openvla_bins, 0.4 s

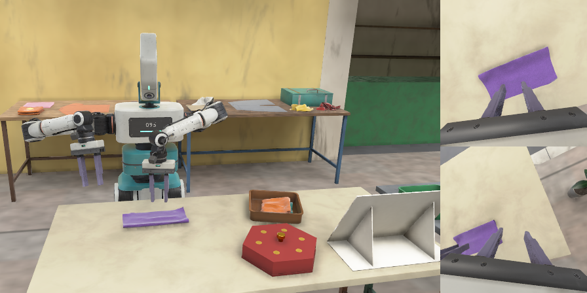R -510 145 1593, 12 99 7, -94 10 31, 59. L -253 218 1663, -2 97 25, -100 -2 -1, 44. Base. Camera 1606, 4 -95 -30

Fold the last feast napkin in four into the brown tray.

115 124 118 127 98 130 118 116 132 121 138 92 119 87 128 128 128
